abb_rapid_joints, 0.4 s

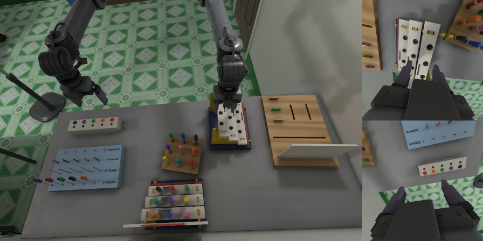R joints -30 -5 6 126 -13 -96 5, 260 -251 253, 0 0 -100, 0 -100 0, 94. L joints -23 -2 6 111 -9 -87 0, 297 264 186, 2 0 -100, -6 -100 0, 54. Torso joints 680. Base. Camera 684 143 838, -47 -7 -88, 3 99 -10
T_ROB_R: MoveAbsJ [-29.8,-4.5,5.5,126.3,-12.7,-96.2,5.4], vmax, fine, tool0;
T_ROB_R: g_MoveTo 94.0;
T_ROB_L: MoveAbsJ [-23.2,-2.2,6.0,111.3,-9.5,-87.1,-0.1], vmax, fine, tool0;
T_ROB_L: g_MoveTo 53.8;
Set_torso [679.7];
Set_base [0.0,0.0,0.0];

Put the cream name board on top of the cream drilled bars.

T_ROB_R: MoveAbsJ [-29.8,-4.5,5.5,126.3,-12.7,-96.2,5.5], vmax, fine, tool0;
T_ROB_L: MoveAbsJ [-21.5,-6.7,14.3,117.8,-11.3,-94.8,-7.7], vmax, fine, tool0;
Set_base [-0.2,0.0,0.0];
